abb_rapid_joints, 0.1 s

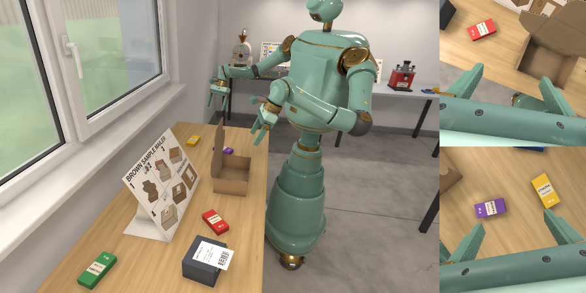R joints 24 50 -24 107 86 -93 20, 468 -307 247, 33 24 -91, 60 -80 0, 95. L joints 44 46 -36 109 90 -109 55, 507 268 330, 37 -13 -92, -34 -94 0, 90. Torso joints 441. Base. Camera 964 1091 785, -31 -82 -48, -94 34 3
T_ROB_R: MoveAbsJ [24.0,50.4,-24.5,106.9,85.7,-92.8,20.0], vmax, fine, tool0;
T_ROB_R: g_MoveTo 94.7;
T_ROB_L: MoveAbsJ [44.2,46.5,-35.6,108.7,89.7,-109.4,55.2], vmax, fine, tool0;
T_ROB_L: g_MoveTo 89.8;
Set_torso [440.7];
Set_base [0.0,0.0,0.0];

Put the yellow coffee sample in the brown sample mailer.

T_ROB_R: MoveAbsJ [25.0,52.9,-26.7,108.2,85.9,-90.1,20.6], vmax, fine, tool0;
T_ROB_L: MoveAbsJ [46.0,48.6,-37.7,109.9,90.3,-107.3,55.7], vmax, fine, tool0;
Set_torso [416.9];
Set_base [0.1,0.2,0.0];
